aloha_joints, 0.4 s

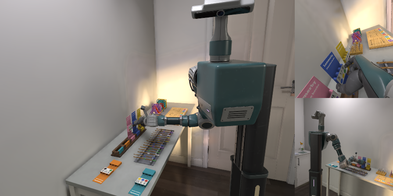R joints -20 27 19 102 -32 -58 146, 401 -571 103, 78 -38 -49, -43 -90 1, 34, tips 15 13 124, 15 81 125, 6 45 67, -10 41 59, -22 40 54. Torso joints 793. Base. Camera 341 670 625, -3 -96 -26, -100 4 -5
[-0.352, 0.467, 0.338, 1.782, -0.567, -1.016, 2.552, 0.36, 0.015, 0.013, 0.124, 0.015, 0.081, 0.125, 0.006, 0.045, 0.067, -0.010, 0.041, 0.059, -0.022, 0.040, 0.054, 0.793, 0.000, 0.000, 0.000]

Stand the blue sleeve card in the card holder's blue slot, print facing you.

[-0.350, 0.464, 0.336, 1.775, -0.571, -1.010, 2.555, 0.40, 0.015, 0.011, 0.124, 0.015, 0.084, 0.125, 0.007, 0.045, 0.067, -0.010, 0.042, 0.059, -0.021, 0.041, 0.054, 0.793, 0.000, 0.000, 0.000]
